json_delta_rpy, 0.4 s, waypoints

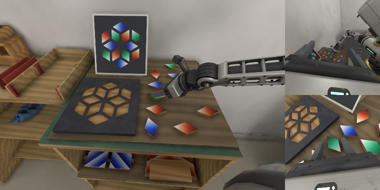R 473 -280 60, 65 35 -67, 48 -88 0, 57. L 402 184 503, -3 -100 -7, -93 5 -37, 110. Base. Head -25 43. Camera 115 -35 432, 66 -31 -68, -42 -91 0

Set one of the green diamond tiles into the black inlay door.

{"right": {"position": {"x": 10.4, "y": 7.5, "z": -19.7}, "rotation": {"roll": -0.1, "pitch": 0.1, "yaw": 0.4}}, "left": {"position": {"x": 0.0, "y": 0.0, "z": -0.1}}}
